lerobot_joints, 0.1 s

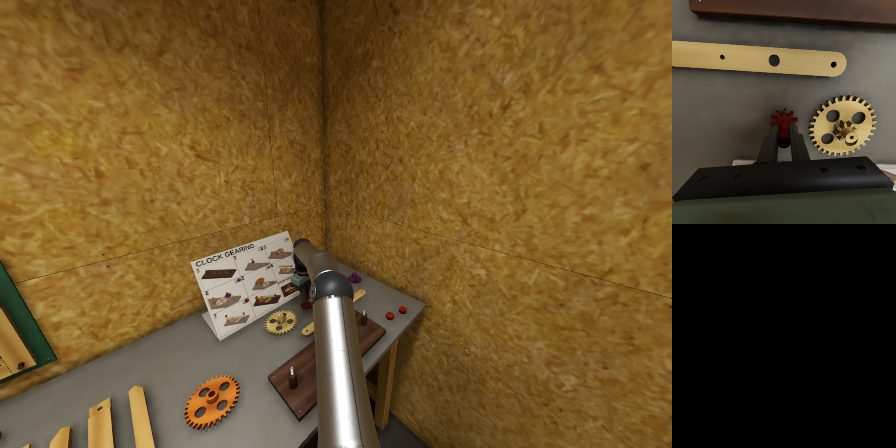R joints 42 57 21 50 -18 76 -33, 621 -377 70, 0 0 -100, -14 99 0, 15. Torso joints 498. Base. Camera -3 83 671, 66 -67 -34, -72 -70 0
{"j1.pos": 41.6, "j2.pos": 57.1, "j3.pos": 21.3, "j4.pos": 49.6, "j5.pos": -18.5, "j6.pos": 75.9, "j7.pos": -33.0, "grip.pos": 14, "t1.pos": 498.3, "forward.pos": 0.0, "left.pos": 0.0, "turn_left.pos": 0.0}

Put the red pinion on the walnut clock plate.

{"j1.pos": 46.2, "j2.pos": 46.8, "j3.pos": 24.5, "j4.pos": 66.1, "j5.pos": -18.8, "j6.pos": 70.7, "j7.pos": -32.0, "grip.pos": 0, "t1.pos": 497.8, "forward.pos": 0.0, "left.pos": 0.2, "turn_left.pos": 0.0}
